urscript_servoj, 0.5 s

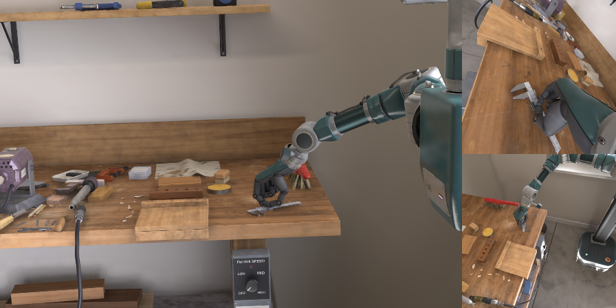R joints 82 106 -106 83 90 -30 8, 347 -678 3, 1 1 -100, 88 -48 0, 0, tips 17 40 106, 19 50 107, 7 43 66, -9 40 58, -21 40 53. Torso joints 721. Camera 474 1285 578, -1 -98 -21, -100 2 -3
servoj([1.4319, 1.8453, -1.8521, 1.4467, 1.5740, -0.5177, 0.1470])
rq_move(255)
set_thumb([0.017, 0.040, 0.106])
set_index([0.019, 0.050, 0.107])
set_middle([0.007, 0.043, 0.066])
set_ring([-0.009, 0.040, 0.058])
set_little([-0.021, 0.040, 0.053])
set_torso([0.721])

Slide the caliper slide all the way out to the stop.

servoj([1.4352, 1.8621, -1.8707, 1.4346, 1.6215, -0.5026, 0.0892])
set_thumb([0.018, 0.042, 0.104])
set_index([0.020, 0.048, 0.106])
set_middle([0.007, 0.044, 0.067])
set_ring([-0.010, 0.041, 0.059])
set_little([-0.021, 0.040, 0.054])
